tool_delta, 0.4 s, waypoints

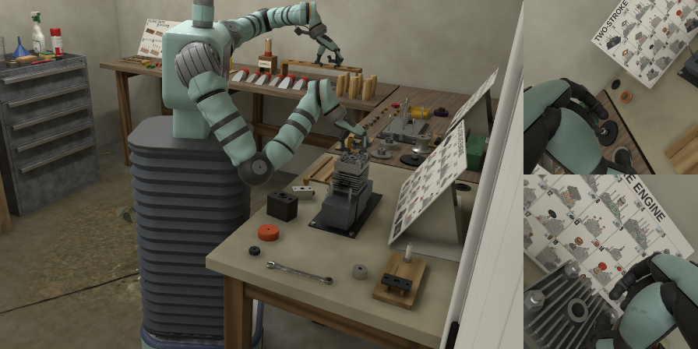R 283 493 1268, 8 100 -4, 93 -9 -35, 11, tips 14 23 91, 14 56 92, 5 36 62. L 245 329 1675, 0 100 -1, -88 0 47, 25, tips 14 -14 91, 13 -65 92, 5 -37 62. Base. Camera 694, 1 41 91, 100 -3 0

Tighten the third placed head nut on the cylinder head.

R514492498501506446501t500500500i500500500m500500500 L500500500500500500501t500500500i500500500m500500499 B500500500
